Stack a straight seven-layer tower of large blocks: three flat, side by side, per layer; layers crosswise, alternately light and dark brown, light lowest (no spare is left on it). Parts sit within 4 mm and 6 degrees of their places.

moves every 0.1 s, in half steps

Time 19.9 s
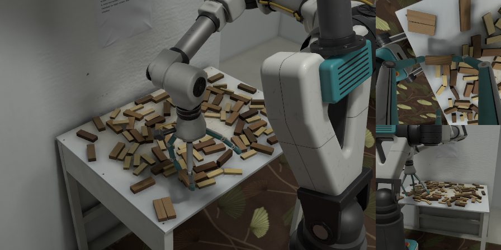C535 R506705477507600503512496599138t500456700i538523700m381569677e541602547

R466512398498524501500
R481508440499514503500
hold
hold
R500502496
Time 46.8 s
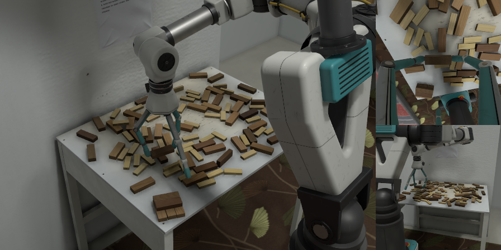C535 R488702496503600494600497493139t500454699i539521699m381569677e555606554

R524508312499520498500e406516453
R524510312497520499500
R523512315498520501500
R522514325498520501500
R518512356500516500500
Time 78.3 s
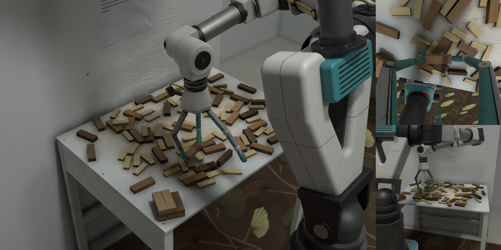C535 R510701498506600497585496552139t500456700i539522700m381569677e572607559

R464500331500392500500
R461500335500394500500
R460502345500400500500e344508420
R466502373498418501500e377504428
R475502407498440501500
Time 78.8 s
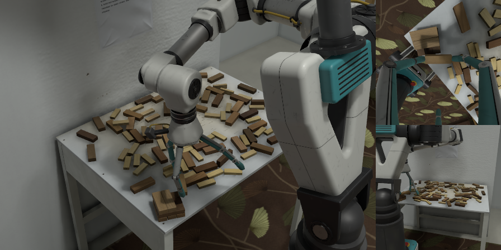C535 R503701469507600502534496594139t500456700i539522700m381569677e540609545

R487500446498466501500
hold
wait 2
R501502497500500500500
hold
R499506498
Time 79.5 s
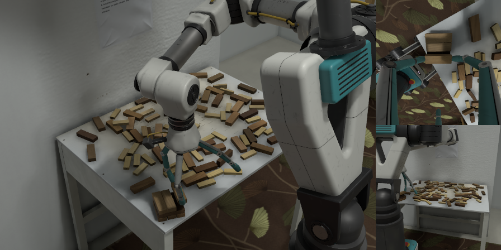C535 R502701464506600502524497597139t500456700i539522700m381569677e534609541

R499512498
R499520498500502500500
R499528498
R499528498
R496522497
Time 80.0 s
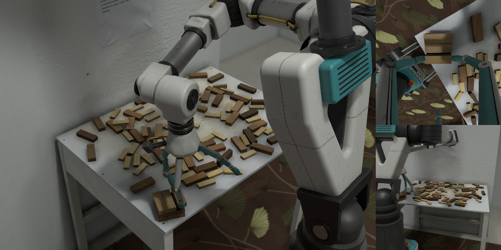C535 R502705464507600502524497597139t500456700i539522700m381569677e534611541

R496516497
hold
hold
hold
hold
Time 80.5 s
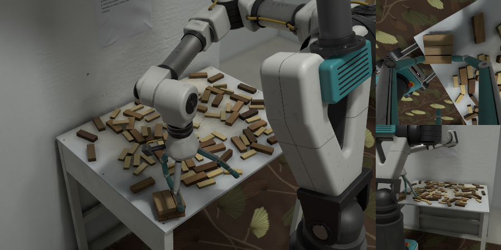C535 R501707464506600502524497597139t500456700i539522700m381569677e533612540

hold
hold
R500502500
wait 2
R502502499502500499500t500488500i504502500
Rt500484499i505503500
Rt500484499i506504500
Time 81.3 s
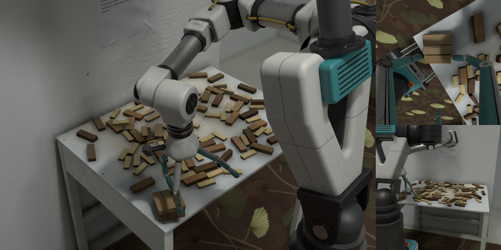C535 R501707464507600502524496597151t500442700i543524700m381569677e533612540

Rt500501500i501501500
Rt500509500
Rt500510500
Rt500505500i499500500
hold
Rt500501500
Rt500501500
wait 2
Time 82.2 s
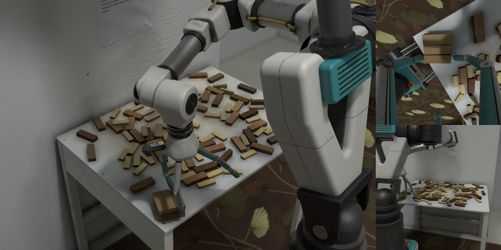C535 R501707464507600502524496597145t500451700i543525700m381569677e533612540

R499488498
R498476501
R498472517500502500500
R497478540
R494488585500506500500
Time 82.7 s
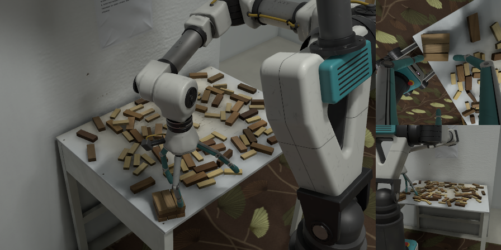C535 R501703467507600502525496597145t500451700i543525700m381569677e535610542

R490494626500508500500
R488500659500510500500
R487502675500510500500
R487502682500510500500e615478554
R486500685500512500500
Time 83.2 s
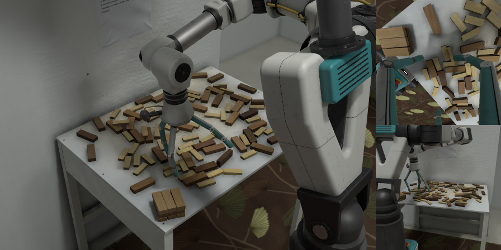C535 R499703496507600501531497595145t500451700i543525700m381569677e555606554

R487500687503512501500
R487500687503512501500
R487502687503512501500
R487504687502512499500
R487508687500512500500
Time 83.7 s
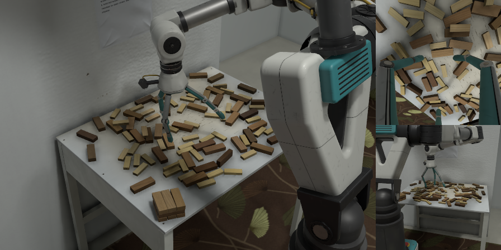C535 R495703533507600501538497592145t500451700i543525700m381569677e571604559

R486512685500512500500
R486512680501510502500e504510500
R487514670503510501500
R491510639503508501500
R495508600503506501500
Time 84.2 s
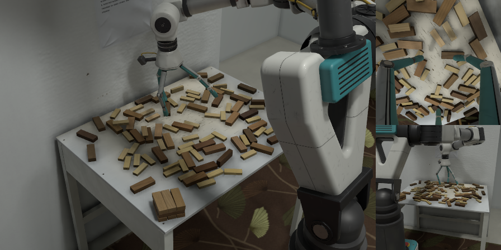C535 R492705568507600499545497589145t500451700i543525700m381569677e572606559

R497504558503504501500
hold
hold
hold
hold
hold
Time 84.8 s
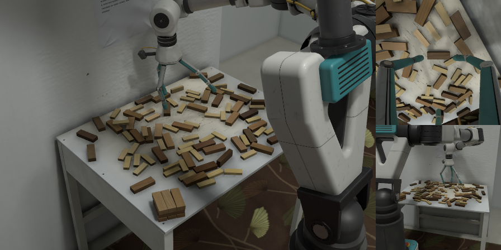C535 R492706575507600500547496588145t500451700i543525700m381569677e571607559

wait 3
R500498496
hold
hold
R499500498
hold
hold
R499512498
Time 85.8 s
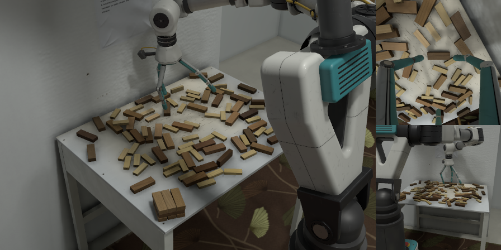C535 R492705575507600500547496588145t500451700i543525700m381569677e571607559

R499522498
R499536498
R500544500
R500540500
R501532497
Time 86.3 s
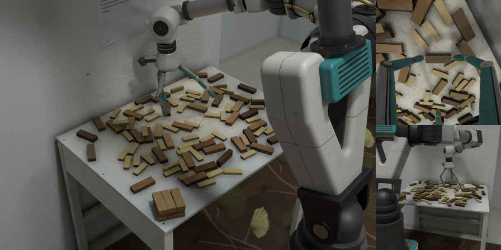C535 R492712575507600500547497588145t500451700i543525700m381569677e570610559

R501520497
hold
hold
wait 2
Rt500505500i496497500
hold
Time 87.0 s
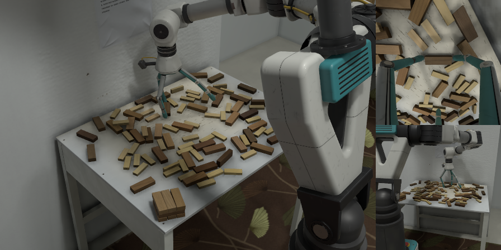C535 R492714575507600500547496588143t500452700i542524700m381569677e570611558

Rt500503500i497498500
Rt500501500i498499500
Rt500502500i497499500
Ri496498500
Rt500503499i495497499
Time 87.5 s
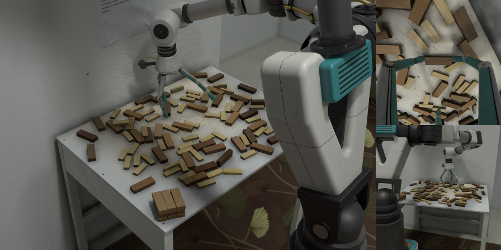C535 R492714575507600500547496588139t500455700i538523700m381569677e570611558

Ri496496499
Ri497495499
Ri498494499
hold
hold
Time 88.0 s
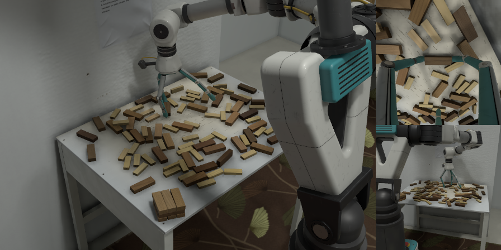C535 R492714575507600500547496588139t500455699i539522699m381569677e570611558

R501460477500506500500
R501424452500514500500
R500404407500530500500
R503416367500544500500
R501448334500554500500e504470503
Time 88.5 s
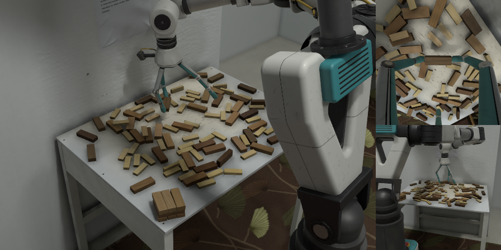C535 R492701561506600499560497580139t500455699i539522699m381569677e573605560

R502474317500560500500e490482498
R503490308499562498500
R502498306499564498500
R500500305497564499500
R501502307497566499500
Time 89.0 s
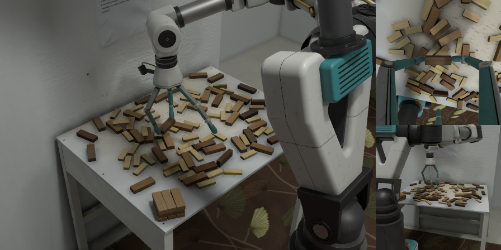C535 R492699524506600497588496548139t500455699i539522699m381569677e568603559

R499500308497566499500e429510477
R499500308499566498500
R497500309500564500500
R497502309500564500500
R495502314500562500500
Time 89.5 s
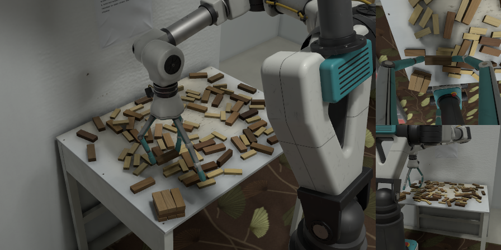C535 R491699486504600495600496507139t500455699i539522699m381569677e551605552

R495502326498560501500
R496500357498550501500
R499500396498536501500
R501500438497522499500
hold
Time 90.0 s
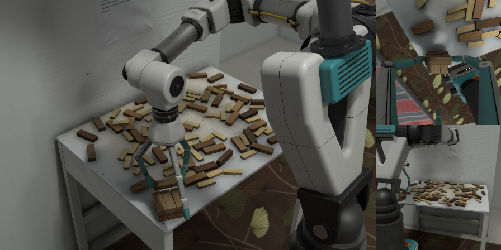C535 R491699463502600493598496479139t500455699i539522699m381569677e535609542

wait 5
R499502498
hold
hold
R500510500503500501500e497498499
R498518501503502501500e497502499
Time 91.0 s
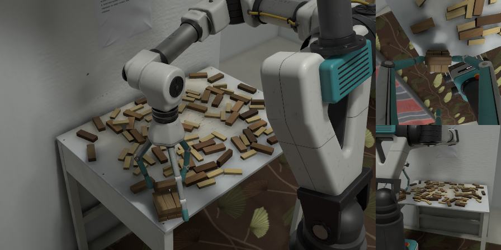C535 R491699462502600493597496478139t500455699i539522699m381569677e535609542

R498526501
R499528498
R501526497
R501520497
hold
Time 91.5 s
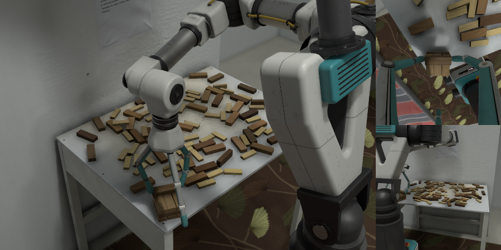C535 R490703463502600493597497477139t500455699i539522699m381569677e534611541

hold
hold
hold
Rt500494501i505503500
Rt500491501i509505500
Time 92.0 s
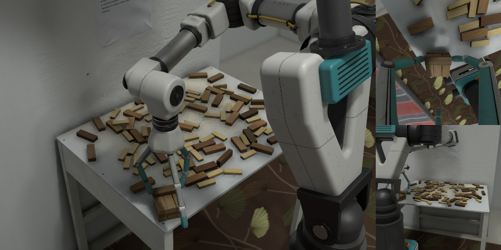C535 R491704463502600493597497477140t500453699i540522699m381569677e534611541

Rt500489501i511507500
Rt500499500i502502500
Rt500504500i496498501
Rt500506500
Ri497498500
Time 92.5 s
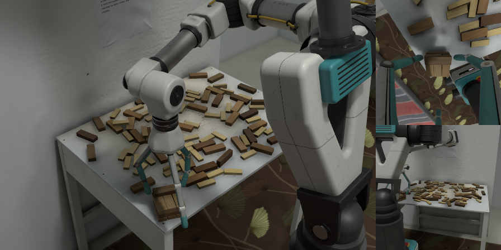C535 R491704463502600493597497477147t500449700i544525700m381569677e534611541

hold
hold
Rt500500499
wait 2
R501482497
R500466500
R508460514500504500500
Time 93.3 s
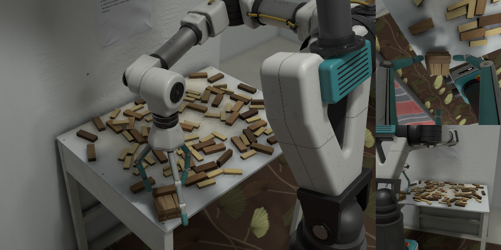C535 R491701463502600494597497477145t500451699i543524699m381569677e534610541

R517468536500508500500
R536484576500516500500
R554494614500522500500e620482572
R569498642500528500500e654482581
R578500658500532500500e675480576
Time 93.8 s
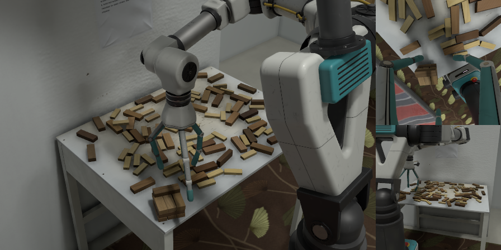C535 R499698481501600493594497465145t500451699i543524699m381569677e550606552

R581500663499534498500e684484564
R580502666499534498500e688486549
R580502666502534499500e685486532
R581500668502534499500e679488517
R581500668502534499500e670488504
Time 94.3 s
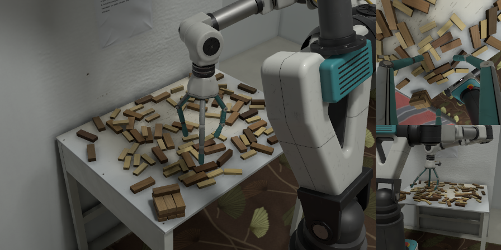C535 R514698514499600493583496444145t500451699i543524699m381569677e586603562

R581500668502534499500
R581502668502534499500
R581504668502534499500
R582508669502534499500
R582514669502532499500e591500476
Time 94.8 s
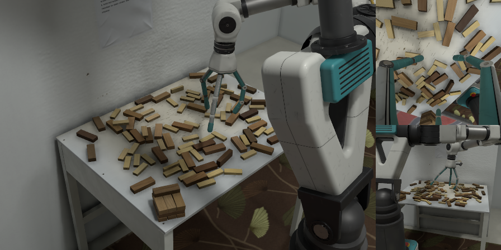C535 R530699548498600493568496427145t500451699i543524699m381569677e615602559

R582518669502532499500e575500478
R582520669502534499500e556500481
R580522670502534499500
R580524670502534499500
R580522666502532499500
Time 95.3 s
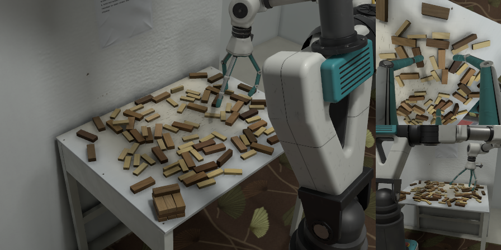C535 R545703582497600493550495413145t500451699i543524699m381569677e627603556

R575520657503532501500
R562516628503526501500
R546512594503520501500
R527506554
hold
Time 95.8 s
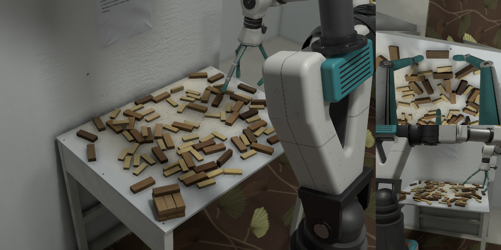C535 R555706604496600494536496407145t500451699i543524699m381569677e626605556

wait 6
R500498496
hold
hold
hold
hold
R499510498
